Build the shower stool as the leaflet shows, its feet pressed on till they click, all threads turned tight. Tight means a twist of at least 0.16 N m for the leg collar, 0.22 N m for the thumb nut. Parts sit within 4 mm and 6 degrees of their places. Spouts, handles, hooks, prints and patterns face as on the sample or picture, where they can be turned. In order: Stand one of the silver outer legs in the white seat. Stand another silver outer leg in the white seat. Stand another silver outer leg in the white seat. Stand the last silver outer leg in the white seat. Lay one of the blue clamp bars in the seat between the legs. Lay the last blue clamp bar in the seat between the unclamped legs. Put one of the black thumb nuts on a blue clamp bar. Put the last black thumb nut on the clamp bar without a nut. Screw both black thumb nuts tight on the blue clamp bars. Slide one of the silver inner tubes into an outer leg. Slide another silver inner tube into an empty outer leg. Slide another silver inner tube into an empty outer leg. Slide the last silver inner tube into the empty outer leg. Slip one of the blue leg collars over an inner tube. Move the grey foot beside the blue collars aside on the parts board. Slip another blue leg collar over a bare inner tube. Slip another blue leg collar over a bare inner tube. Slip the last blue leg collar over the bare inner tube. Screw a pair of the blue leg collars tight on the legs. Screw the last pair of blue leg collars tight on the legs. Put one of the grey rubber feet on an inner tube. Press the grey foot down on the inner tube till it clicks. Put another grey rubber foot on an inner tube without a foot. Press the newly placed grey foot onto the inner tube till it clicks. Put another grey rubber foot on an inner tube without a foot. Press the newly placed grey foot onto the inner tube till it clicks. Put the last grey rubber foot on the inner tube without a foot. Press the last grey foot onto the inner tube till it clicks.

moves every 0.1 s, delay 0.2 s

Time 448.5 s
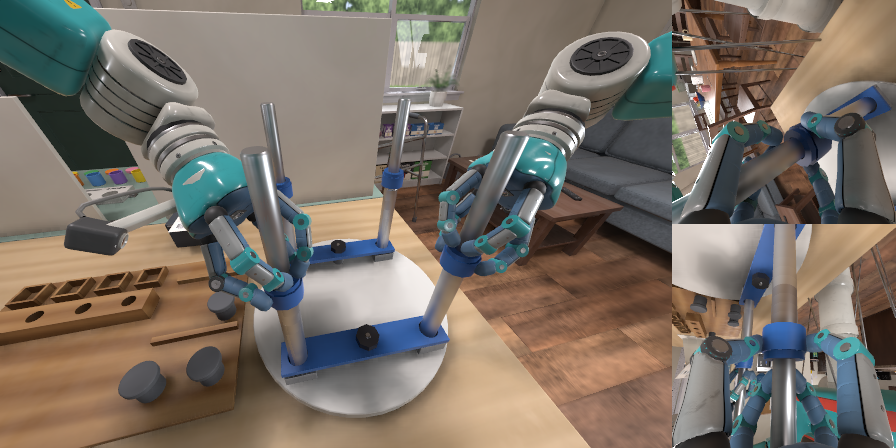C536 R535542295439566455505447416030t500468623i532500622m500511616r488500616e627489281 L490542284562565456421553469028t500530623i511500617m500489617r467500622e412455283 E492536

R500498499501511500500
R500498499500505500500
Lr524499493
Lr523499493
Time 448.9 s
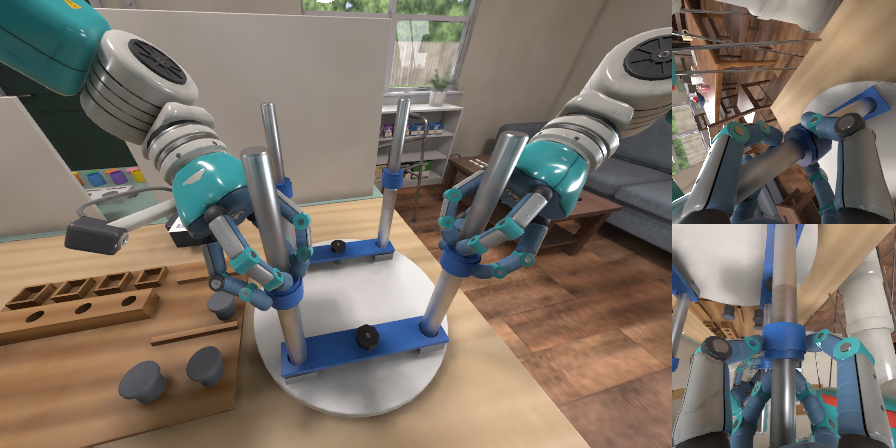C536 R534542296431566470486447416029t500468623i532500622m500511616r488500616e632487276 L490542284562566457421553469028t500530623i511500617m500489617r467500622e412455283 E492536

Lr523498493
Lr523498493
R500497499 Lr524498493
Lr524498493
Lr523498493
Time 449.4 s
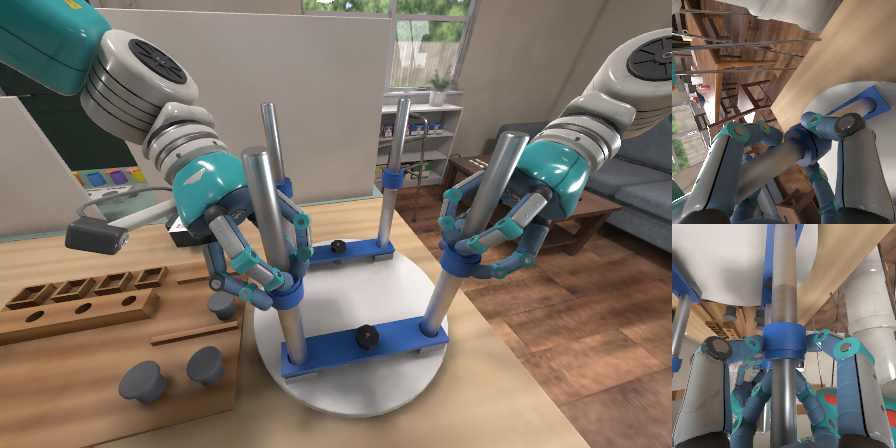C536 R535542296431566470485447417029t500468623i532500622m500511616r488500616e632487276 L490542284562566456421553469028t500530623i511500617m500489617r467500623e412455283 E492536

Lr523498492
Ri478501493m500501501 Lr523498492
Lr523498492
Rt500511496i484501495 Lt500490497r517498496
Rt500503499i495500499m500500499 Lt500497499r505499499
Rt500499500i501500500m500500499r499500500 Lt500501500i501500500m500499500r499500500
Rt500498500i502500500m500502500r497500500 Lt500502500i503500500m500497500r498500500
R500498499t500497500i502500500m500504501r496500501 Lt500503500i504500501m500496501r498500500
Rt500496500i503500500m500506502r494500502 L500499499t500504499i506500501m500494501r497500500
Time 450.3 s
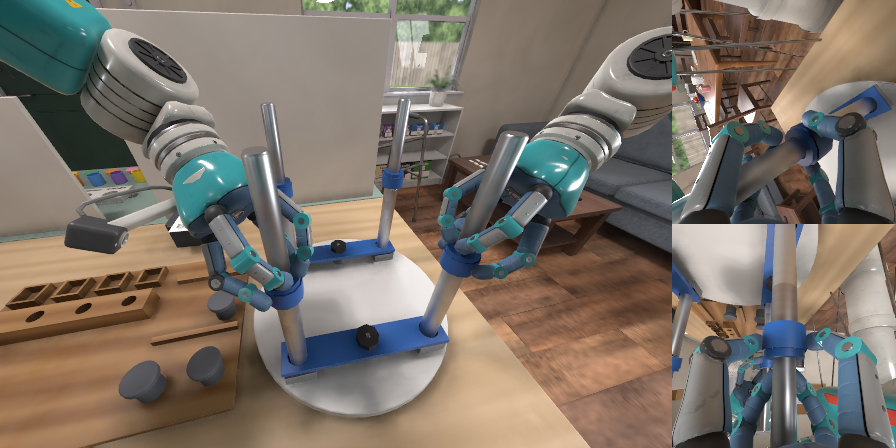C536 R534541296431566470485447417032t500466623i535500623m500512616r487500616e632487276 L490542284562566456421553469031t500532623i511500617m500488617r464500623e412455283 E492536

Rt500493500i507500500m500518505r482500505 Lt500509500i519500505m500481505r492500500
Rt500495500i506500500m500520505r481500505 Lt500507500i521500505m500480505
Rt500499500i502500500m500518504r483500504 Lt500502500i518500504m500482504r497500500
Ri498500500m500511502r489500502 Li511500502m500489502r502500500
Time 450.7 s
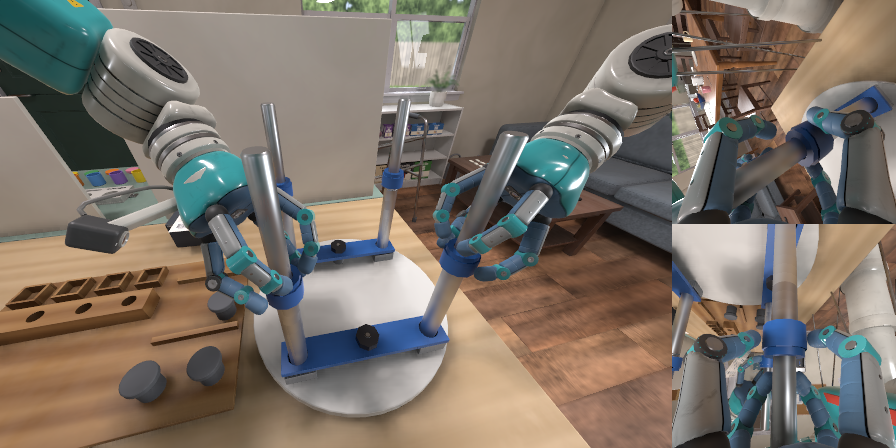C536 R534541296431566471485447417048t500461623i539500623m500523619r476500620e632487276 L490542284561566456421553469049t500539623i523500620m500477620r459500623e413455283 E492536

Rm500506501 Lt500498500i506500501r504500500
Rm500504501
Li502500500m500498500
hold
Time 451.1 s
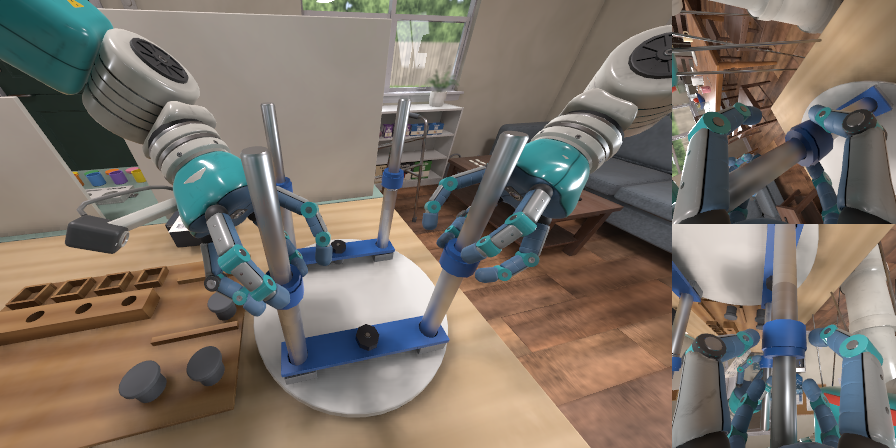C536 R534541296431566471485447417063t500461623i539500623m500537623r463500623e632487276 L490542284561566456421553469063t500539623i537500623m500463623r460500623e413455283 E492536

R500499499r499500500
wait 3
Rm500499500
Rt500509500i491500500m500491500r509500500
R500499498500501500500t500502500i497500500m500497500r503500500
Rt500507498i489500498m500490498r510500498
R500499499500503500500t500500499i501500500m500495500r504500500
R500499499500508500500t500499500
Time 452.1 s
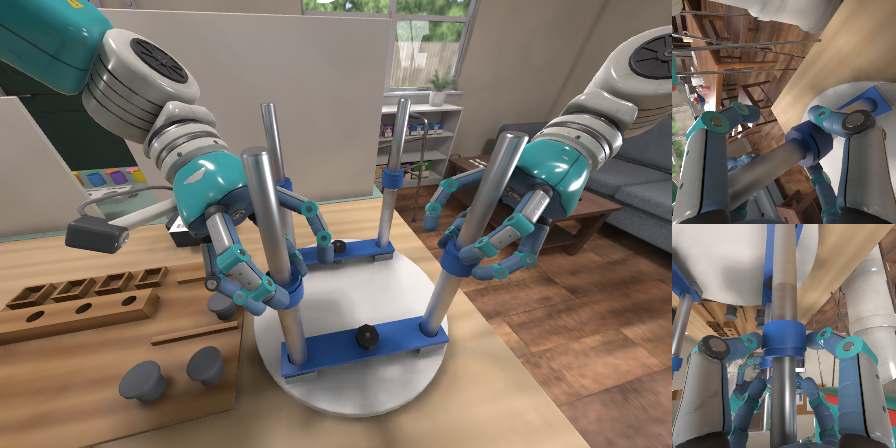C536 R534541295430566471484447417056t500465623i535500623m500534623r466500623e633487276 L490542284561566456421553469064t500539623i538500623m500461623r461500623e412455283 E492536

R500499499500513500500m500498501r503500501
R501499500500516500500t500505499i491500498m500494498r506500498
R500499500500517500500t500512497i482500495m500486495r514500495
R500499500500516500500t500516495i476500492m500481492r518500492
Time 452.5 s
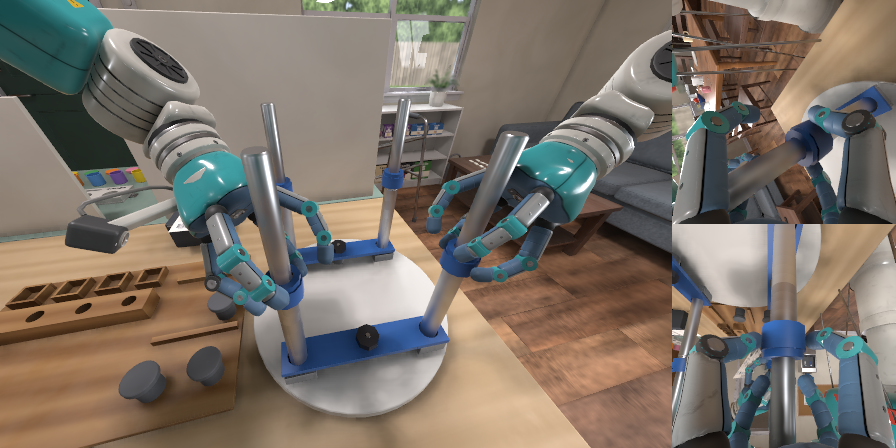C536 R534541296427566481473447420051t500464623i535500623m500529623r471500623e635484273 L490542284561566456421553469064t500539623i538500623m500461623r461500623e413455283 E492536

R500498500500515500500i478500493m500486494r514500495
R500497499500510500500t500516495i477500492m500491496r509500497
Rt500515496m500497500r503500500
hold
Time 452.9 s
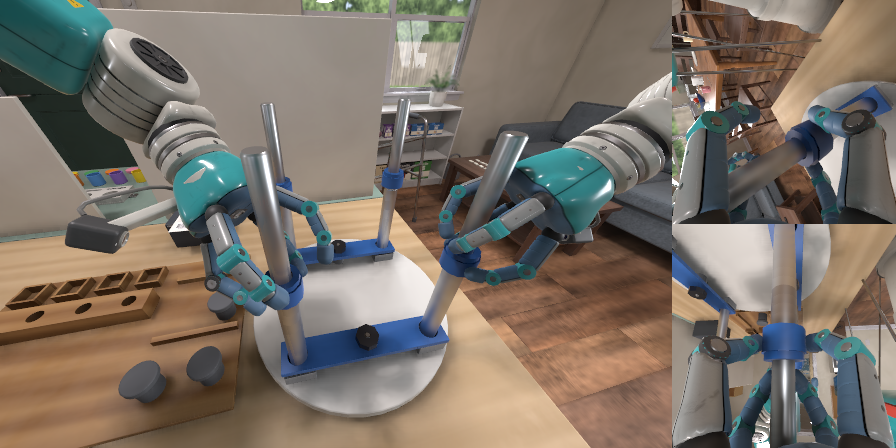C536 R534542297425566496457447427031t500468622i533500622m500512616r487500616e637482271 L490542284561566456421553469064t500539623i538500623m500461623r461500623e412455283 E492536

hold
R499498499501501500500
R500498499501508500500
R500498499500516500500
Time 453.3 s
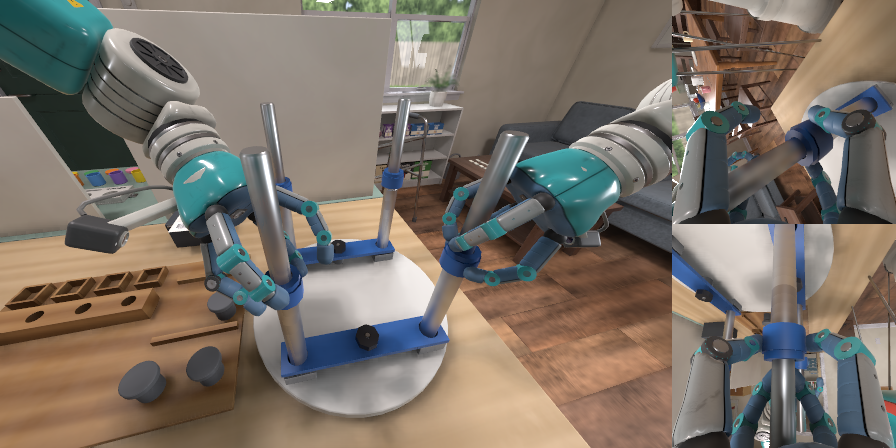C536 R534542297425566499455447428028t500468623i533500622m500510616r490500616e637481271 L490542284561566456421553469064t500539623i538500623m500461623r461500623e412455283 E492536

R500498499500520500500
R500498499500519500500
R500498500500513500500
Rt500513495i479501494m500501500r499500500
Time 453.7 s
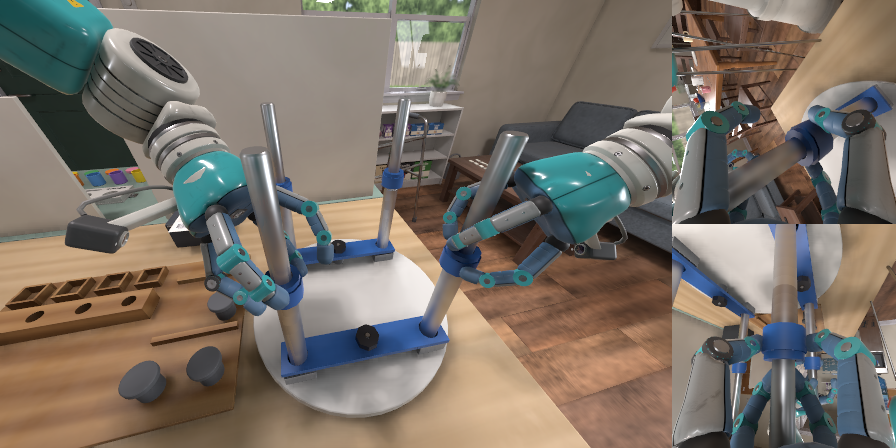C536 R534542297426566512443447437028t500468623i532500622m500510616r490500616e639482268 L490542284561566456421553469064t500539623i538500623m500461623r461500623e413455283 E492536

Rm500502500
Rt500512496i480501495m500502501r498500501
Rt500511496i481501495m500502501
Rt500505498i491500498m500500501
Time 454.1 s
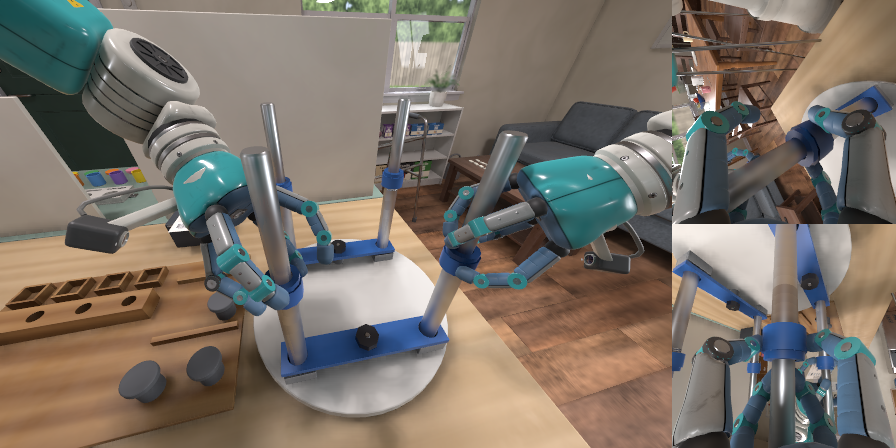C536 R534542297427566520436447444028t500469623i533500622m500510616r489500616e639486266 L490542284561566456421553469064t500539623i538500623m500461623r461500623e412455283 E492536

Rt500499500i499500500m500499499r501500499
Rt500499500i501500500m500500499r499500499
R501499499500501500500t500498500i502500500m500502500r498500500
Rt500497500i503500500m500504501r496500501
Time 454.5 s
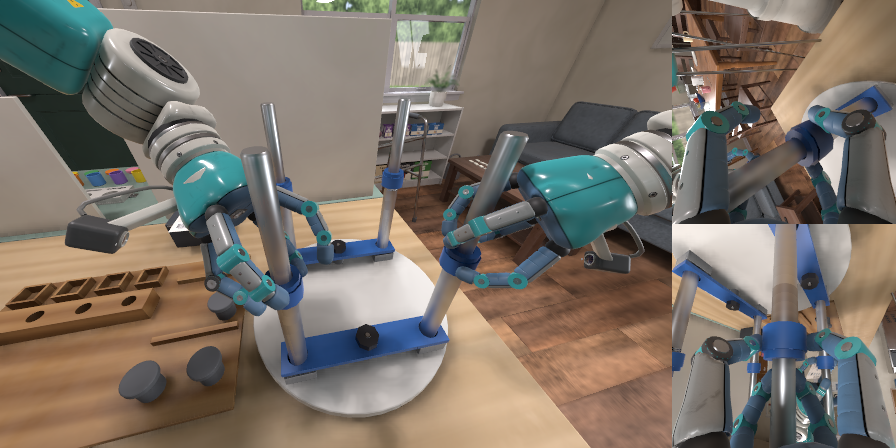C536 R534541298427566520436447444030t500467623i534500622m500511617r488500617e640486266 L490542284561566456421553469064t500539623i538500623m500461623r461500623e412455283 E492536

Rt500492500i508500500m500517504r484500504
Rt500492499i509500500m500521505r480500505
Rt500496500i505500501m500520505r481500505
Rt500501500i500500501m500514503r487500503
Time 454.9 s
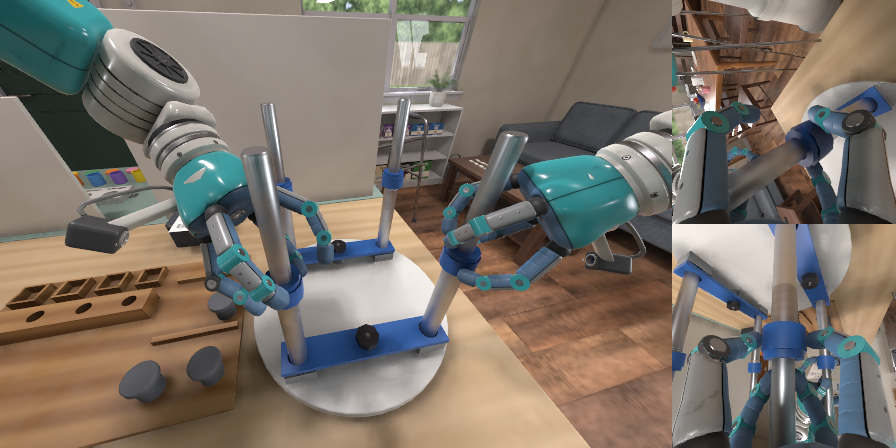C536 R534541297427566521436447444039t500463624i537500623m500516618r483500618e640486266 L490542284561566456421553469064t500539623i538500623m500461623r461500623e412455283 E492536

Rt500503500i496500500r492500501
Ri496500500m500505501r495500501
hold
hold
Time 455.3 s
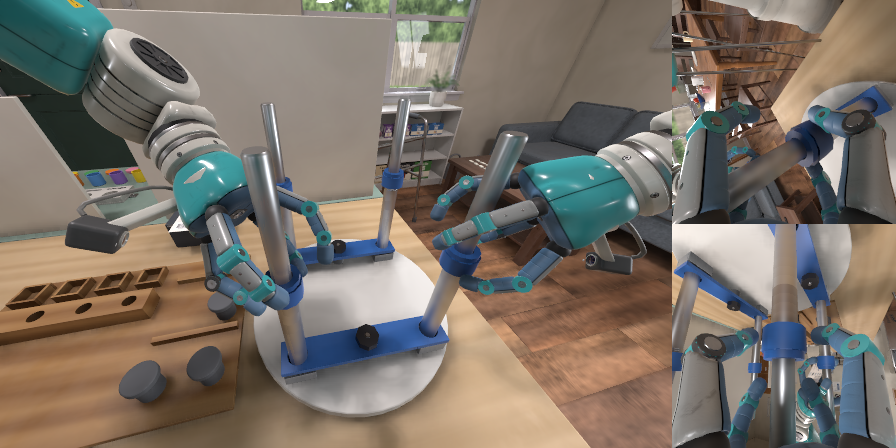C536 R534541297428566521436447444062t500460623i541500623m500536623r464500623e640486266 L490542284561566456421553469064t500539623i538500623m500461623r461500623e412455283 E492536

Rm500501500
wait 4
R500499499500499500500
R500499499500494500500
R500499499500489500500
R500499499500487500500e495479514
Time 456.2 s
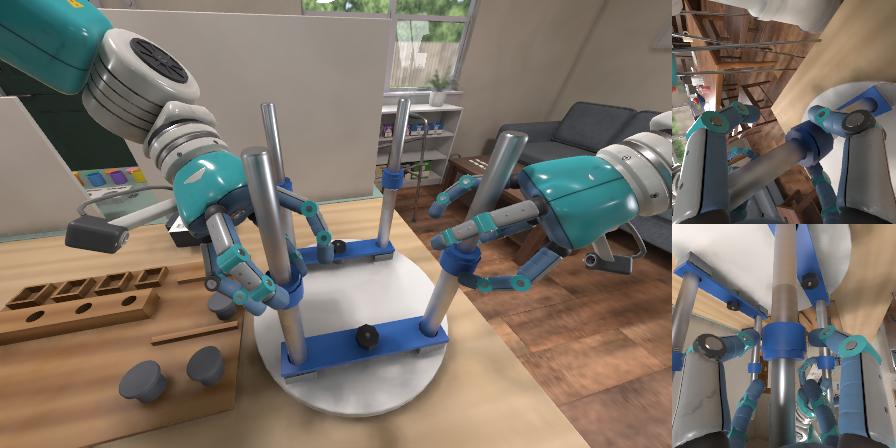C536 R534542297427566519437447444064t500461623i539500623m500539623r462500623e639484267 L490542284561566456421553469064t500539623i538500623m500461623r461500623e412455283 E492536

R500499499500486500500
R500498500500486500500
R500498499500487500500
R500498498500492500500
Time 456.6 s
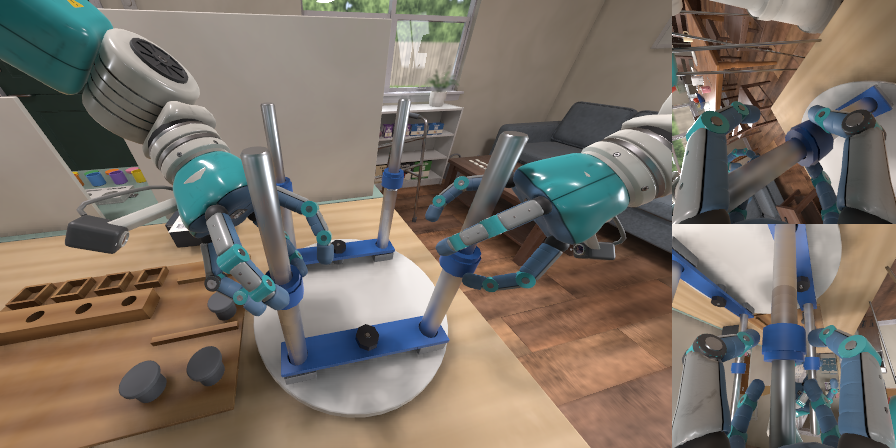C536 R534542297425566507447447434064t500461623i539500623m500539623r462500623e638478271 L490542284561566456421553469064t500539623i538500623m500461623r461500623e413455283 E492536

hold
hold
hold
R507492499t500497500i503500500m500503500r496500500 L494492504t500503500i504500500m500496500r497500500
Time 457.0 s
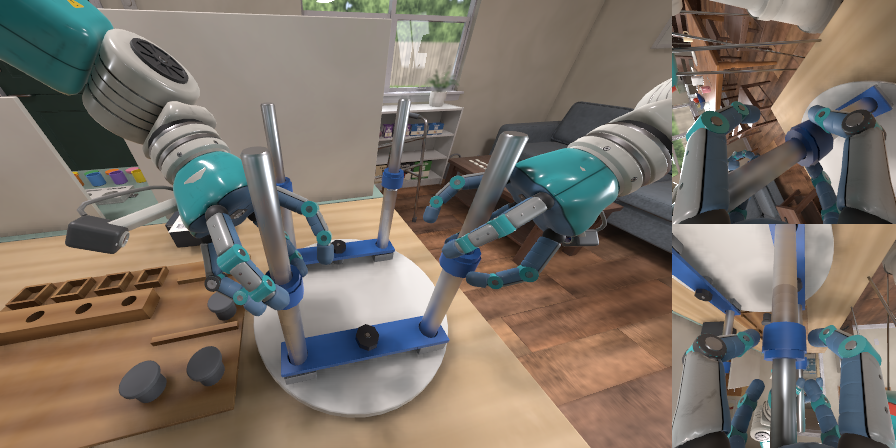C536 R534542297425566498455447428064t500461623i539500623m500539623r462500623e637478273 L490542284561566456421553469064t500539623i538500623m500461623r461500623e412455283 E492536

R516484499 L486484510
R525475499i503500500 L477475517
R530466500 L470471523
R525457503498502501500 L464475528500495500500
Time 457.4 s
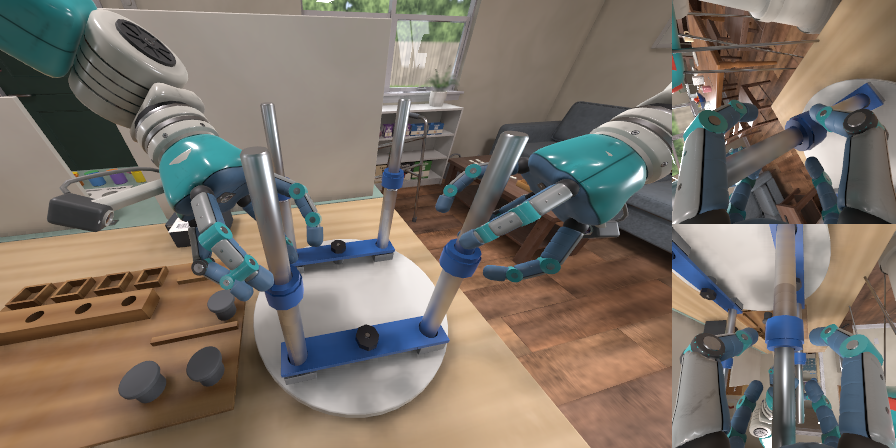C536 R539537297425566498455447428069t500459623i541500623m500541623r459500623e639475270 L486538287561565456421553469069t500541623i541500623m500459623r459500623e411453282 E492536

R516451505496504502500 L460483532500489500500
R508447507495505502500 L461488537500485500500
R506448508495506501500 L466490542500484500500
R508461513493508502500 L474490547500485500500
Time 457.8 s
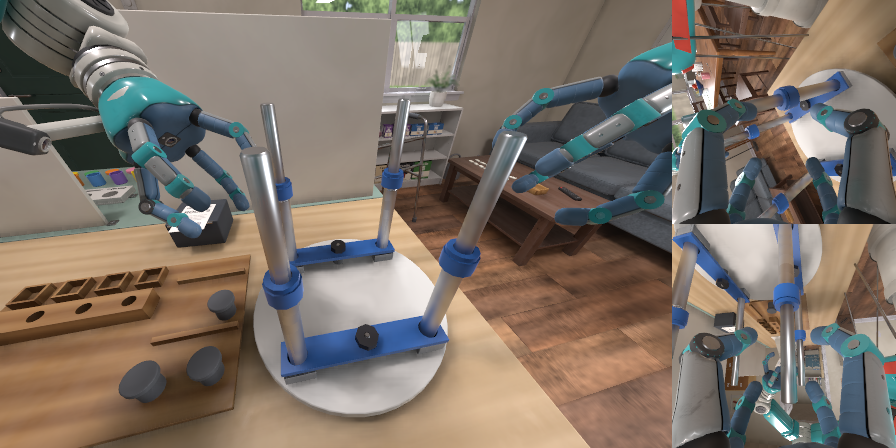C536 R548516299424565499453443433070t500458623i542500623m500542623r458500623e645460258 L469528303567565465426553459070t500542623i542500623m500458623r458500623e399448276 E492536

R509478518491511503500 L482489550500485500500
R510492519489513503500 L490489551500485501500
R510499516489514503500 L496491548500486500500
R510505515488514503500 L499493537500490500500
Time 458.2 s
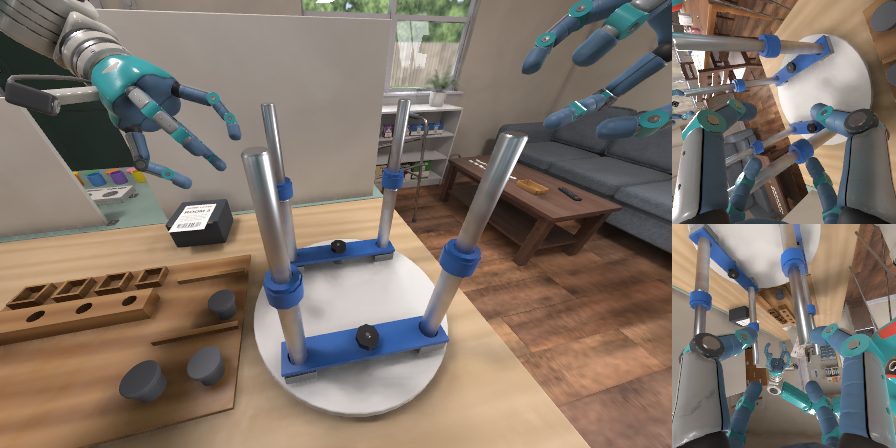C536 R551505305422563502446435446070t500458623i542500623m500542623r458500623e645455255 L460525322572566479436553445070t500542623i542500623m500458623r458500623e398450276 E492536

R508507516488514503500 L502495525500493500500
R506509516489514503500 L507500512
R504509516489514503500 L511507502
R502509516488515503500 L515512497
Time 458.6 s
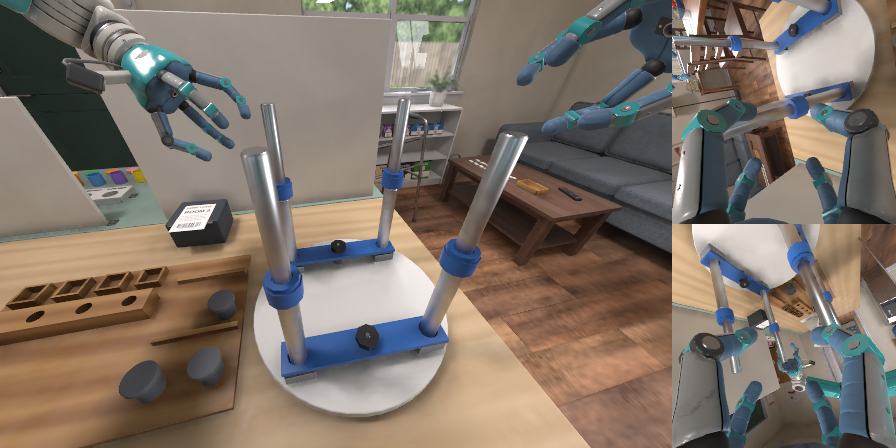C536 R555507313421560508440425470070t500458623i542500623m500542623r458500623e645456256 L460522337574566488443553437070t500542623i542500623m500458623r458500623e404455279 E492536

R501509515488515503500 L519515495
R500509515489514502500 L517513496
R499509515489514502500 L512509497
R497508514489514503500 L506504498
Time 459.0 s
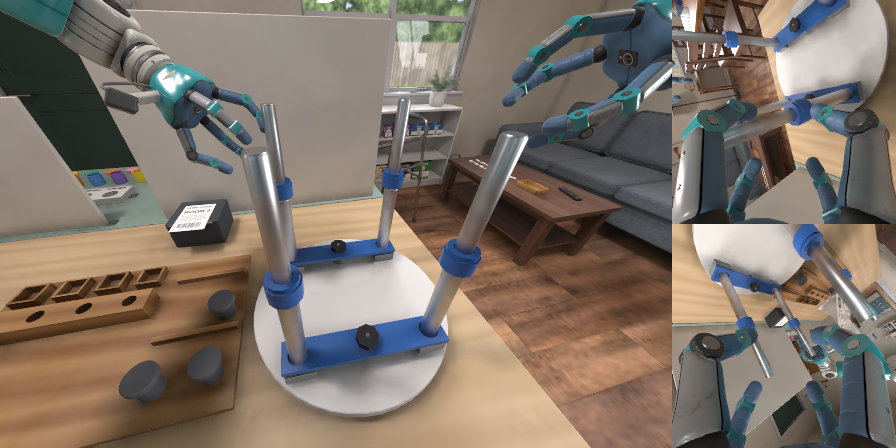C536 R556512320420559515440420497070t500458623i542500623m500542623r458500623e644459259 L467528336575566488444553437070t500542623i542500623m500458623r458500623e407458281 E492536

R495509513489514503500 L502501499
R493509513489514503500
R492508513488514503500
R491508512488515503500
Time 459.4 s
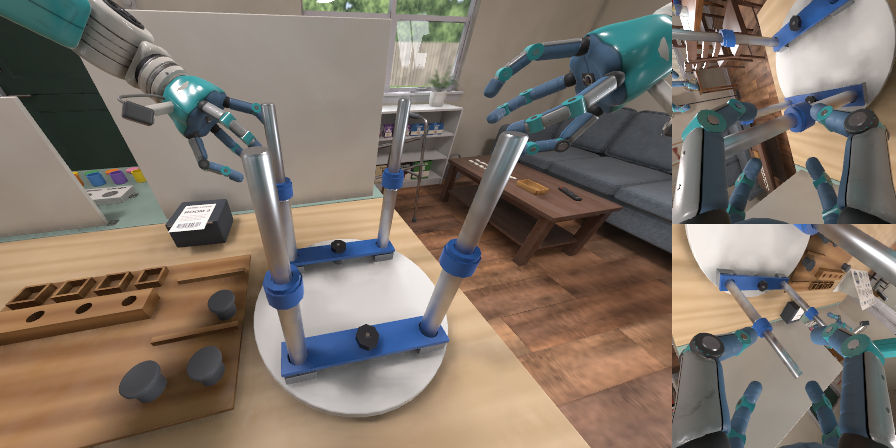C536 R554517327422559522447420526070t500458623i542500623m500542623r458500623e642462264 L469531336575566489444553437070t500542623i542500623m500458623r458500623e408459282 E492536

R490509512489515502500
R488509511489514503500
R486508511488514503500e487495519
R484509510488514503500e483487522
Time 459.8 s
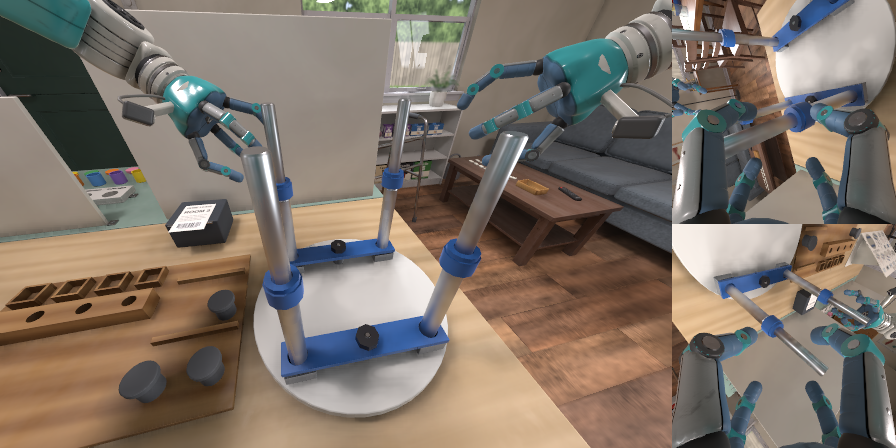C536 R550521333425560527456423547070t500458623i542500623m500542623r458500623e639463269 L469531336574566489444553437070t500542623i542500623m500458623r458500623e408459282 E492536

R483508510488515503500e479482524
R481508509488515503500e474476526
R481509509488514503500e466472529
R481509509489514502500e465474527
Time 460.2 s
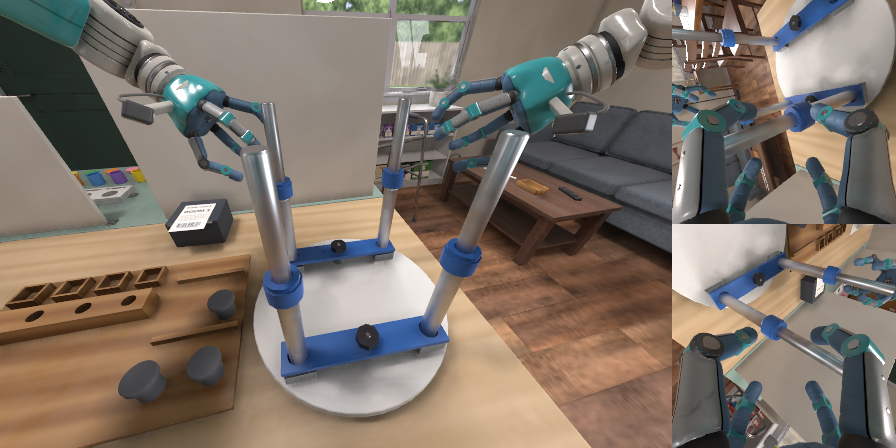C536 R543525337428562532472432568070t500458623i542500623m500542623r458500623e632458278 L469530336574566489444553437070t500542623i542500623m500458623r458500623e408459282 E492536

R482508508490513501500
R485505505492510502500
R490504503494507501500
R495502500
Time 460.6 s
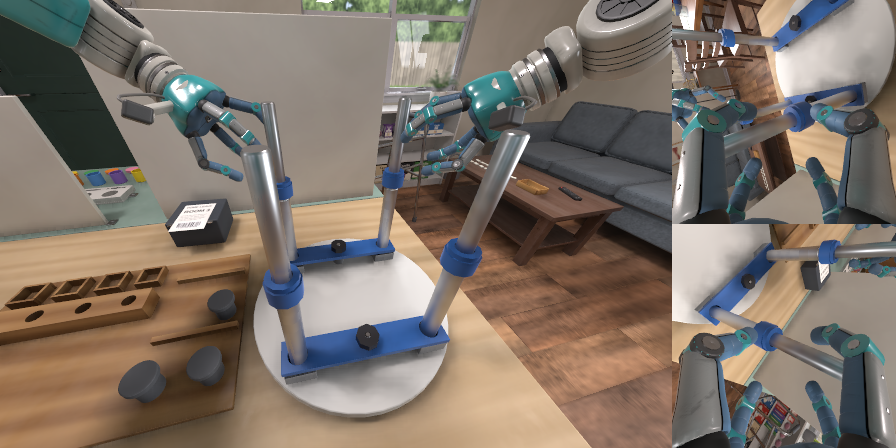C536 R535529341432565535488443582070t500458623i542500623m500542623r458500623e618448289 L469530336575566489444553437070t500542623i542500623m500458623r458500623e408459282 E492536

hold
hold
hold
hold
R496503502 L507503499
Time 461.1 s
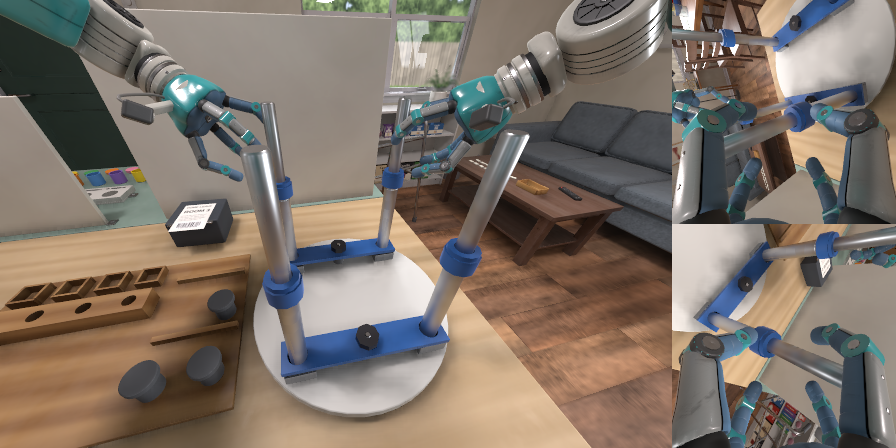C536 R533530342434566536492447584070t500458623i542500623m500542623r458500623e613446292 L469530336574566489444553437070t500542623i542500623m500458623r458500623e408459282 E492536

R491509506 L514508498
R487514508 L520513498
R486515509 L520514497
R486512507 L518514496
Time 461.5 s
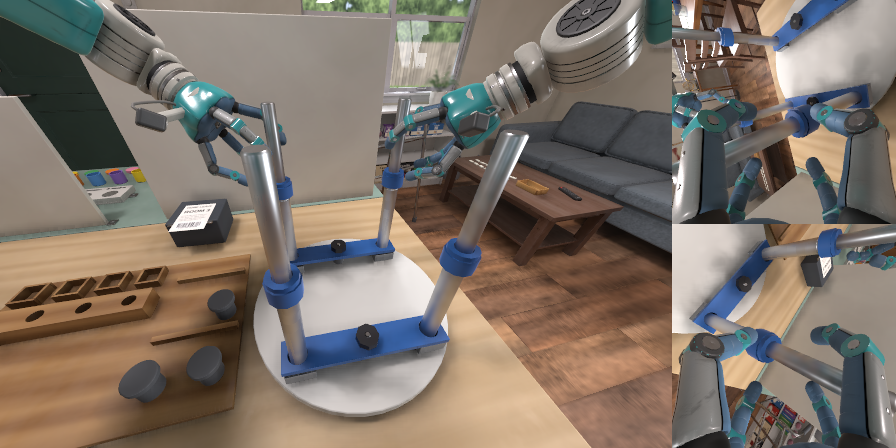C536 R530533344434566536492446584070t500458623i542500623m500542623r458500623e612448293 L473533336574566489443553437070t500542623i542500623m500458623r458500623e410461283 E492536

R489509505 L514510496
R494504502 L508505498
L503501499
hold
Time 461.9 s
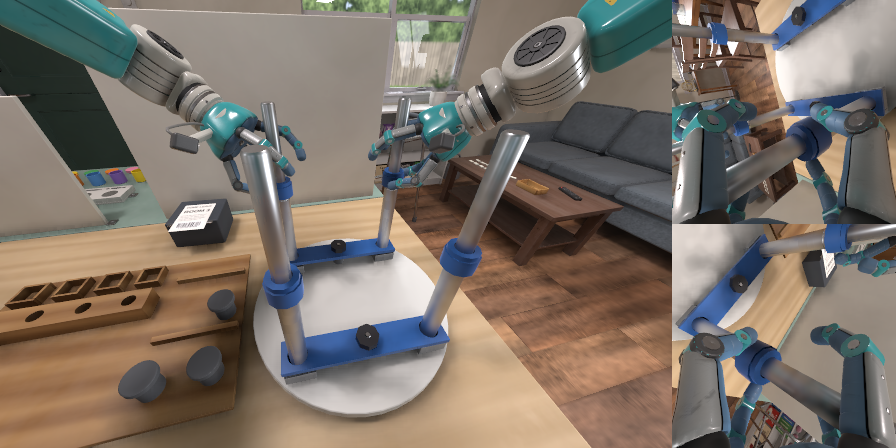C536 R525539347434566536492447584070t500458623i542500623m500542623r458500623e606454298 L480539335574566489443553437070t500542623i542500623m500458623r458500623e414465284 E492536

hold
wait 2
R500499499500501501500t500508500i492500500m500491500r508500500 Lt500492500i492500500m500508500r508500500
R500499499500502501500t500512500i488500500m500488500r512500500 Lt500488500i488500500m500512500r512500500
R500499499500502500500t500512500i488500500m500488500r512500500 L500498499500501500500t500488500i488500500m500512500r512500500
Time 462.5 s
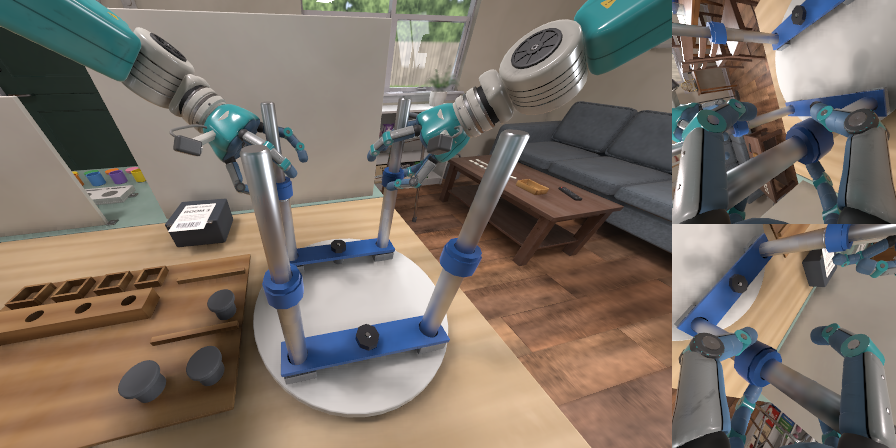C536 R525539347434566536492446584069t500458623i542500623m500541623r458500623e606454298 L480539335574566489443553437070t500541623i542500623m500458623r458500623e415465284 E492536

Rt500501499i498500499m500497499r502500499 L500498499500502500500t500499500i498500500m500502500r502500500
R500498500500502500500t500505498i493500497m500493497r509500497 L500498499501502500500t500496498i494500498m500506498r509500497
R500498500500503500500t500512496i486500495m500486494r517500494 L501499499501502500500t500489496i487500495m500513495r518500494
R499499499500507500500t500515495i483500494m500483493r520500493e494496502 L500499499500505500500t500486495i482500493m500518493r522500492
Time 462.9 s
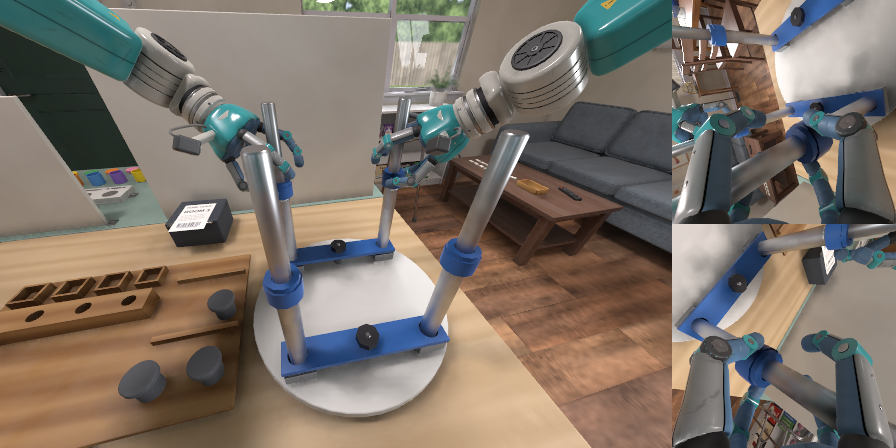C536 R525539347434566537495447584052t500465623i531500623m500531623r465500623e605454298 L480539335574566487442553438053t500534623i532500623m500468623r464500624e415466285 E492536

R499499500501512500500t500517495i485500495m500485495r521500493 L500499498500508500500i487500495m500513495r520500493
R500499500501515500500t500517495r522500493e490493503 L500499498500509500500t500484495i490500497m500510497r523500492
R500498500500516500500i496500499m500496499 L500499498500509500500i495500500m500504500r523500493
R500498500500516500500m500499500e492498503 L500499498500509500500i498500500
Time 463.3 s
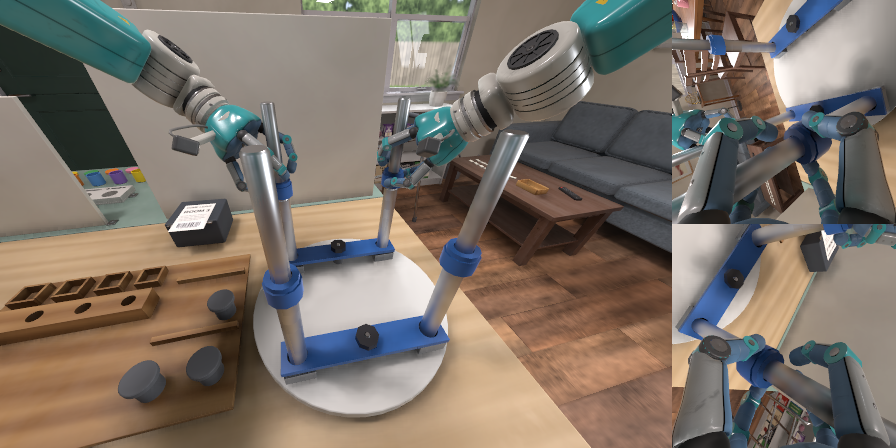C536 R525539347441565547508446584031t500468622i514500617m500513616r468500622e601451299 L480539334573566480436553444033t500531622i515500617m500485616r467500622e419469285 E492536

R500498501500516500500 L500499498500509500500
R500498501500516500500e495505503 L501499498500509500500
R500498501501516500500 L500499498499509500500
R500499500501516500500e496510504 L500499498499509500500
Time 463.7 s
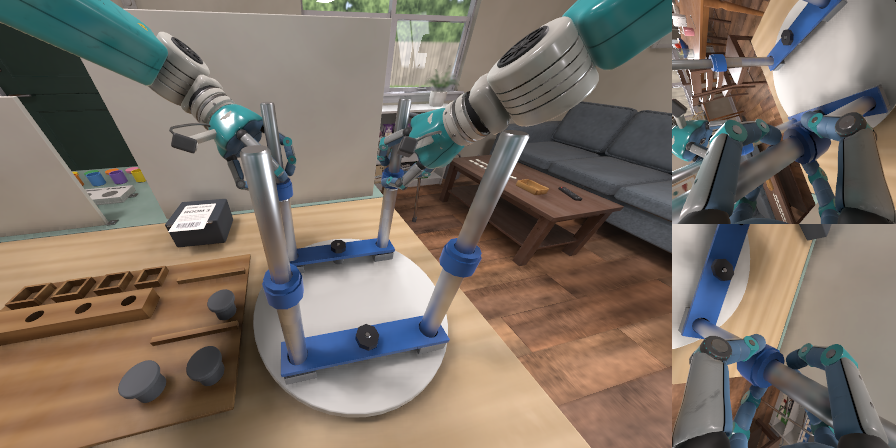C536 R526539348454566559527447580031t500468623i512500616m500512616r468500623e598450301 L480539334569566471430553453031t500531622i513500617m500487617r467500623e425473286 E492536

R500499500501515500500e497512504 L500499498500508500500
R501499500500509500500 L500499497500505500500
hold
hold
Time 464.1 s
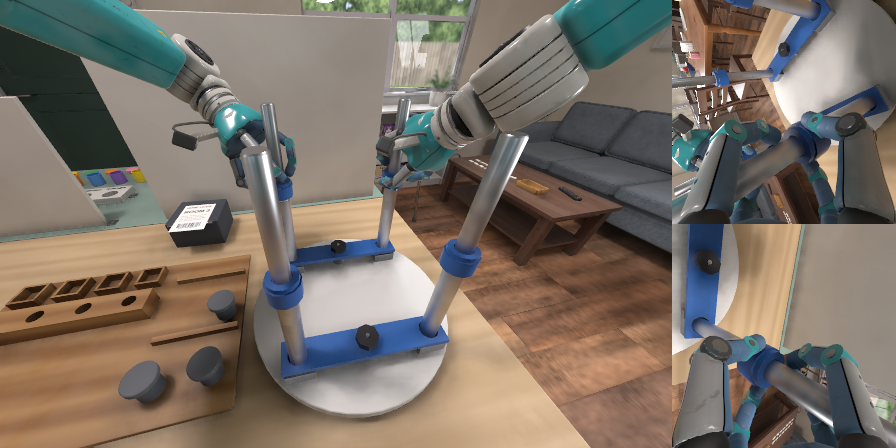C536 R526540348465566567541446574031t500468623i512500616m500512616r468500623e597454302 L480539334566566464425554461031t500531623i513500617m500487617r467500623e431478286 E492536

hold
L500498499500500500500
hold
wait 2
Rt500516495r520499493 Lt500486495r522499492
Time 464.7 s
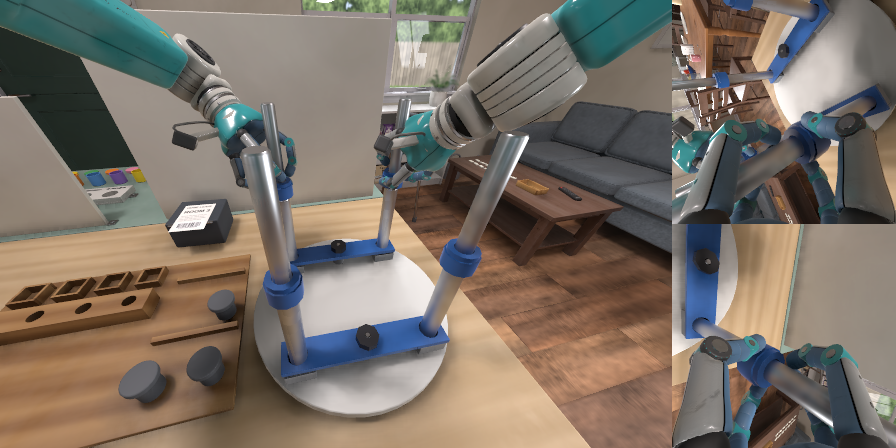C536 R526539348466566567542447574031t500468623i512500616m500512616r468500623e597454302 L480539334566566464425554461030t500531623i513500617m500487617r467500623e432479286 E492536

R500498500t500508498r510499497 L500499498t500493498r511500497
Rt500499500r500500501e506505499 L500499498499499500500t500501500r500500501
R500499501501499500500t500498500i502500500m500502500r498500500 L500499498499498500500t500502500i502500500m500498500r499500500
R500499500501497501500t500498500i503500501m500503501r498500500e509508498 L501500498500496501500t500503500i503500501m500497501r498500500
R500499499500490500500t500497500i505500501m500505501r497500500e516508495 L501500499500490501500t500503500i505500501m500495501r497500500
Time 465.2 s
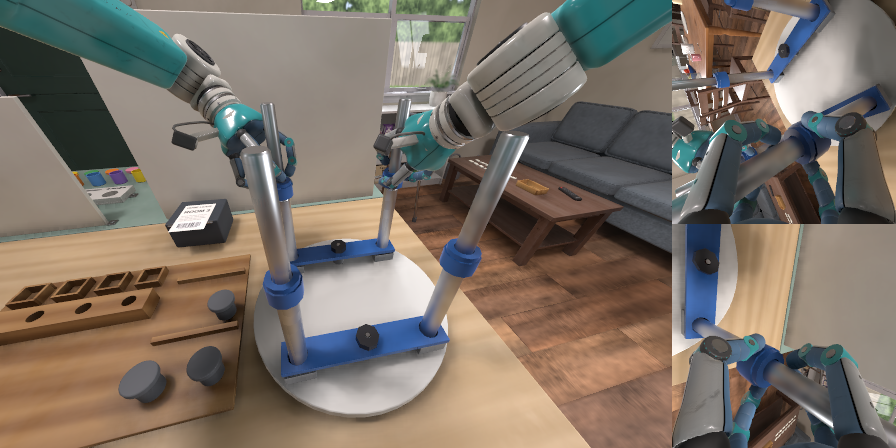C536 R526539348466566567542447574032t500467623i512500616m500512616r467500623e597455302 L480539334566565464425554461031t500532623i513500617m500487617r466500623e431479286 E492536

R500499499500483500500t500493500i515500504m500516504r493500500 L500499500500482500500t500507500i516500504m500484504r493500500
R500498499500479500500t500493500i519500505m500519505r493500500 L501498500500476500500i519500504m500482504r493500499
R499498498500477500500t500496500i518500505m500518505r497500500 L501497500500474500500t500504500i517500504m500483504r497500500
R498498498501476500500t500501500i513500503m500513503r501500500 L501497500500473500500t500500501i512500503m500488502r502500500
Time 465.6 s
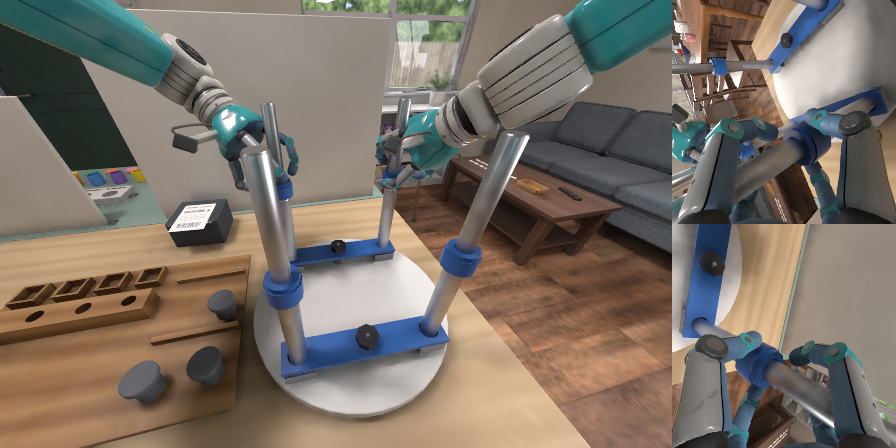C536 R526539348457566562531447579042t500462623i518500618m500518618r463500623e603457300 L480540334571566474432553450042t500536623i519500618m500481619r462500623e422472286 E492536

R500498499501476500500t500503500 L501497500500473500500t500499500
R500498498500476500500i504500501m500504501r501500500 L501498500500473500500t500499500i504500501m500496501
R499498498500476500500m500503500 L501498500501472499500
R499498498500476501500i502500500 L501498500501472499500
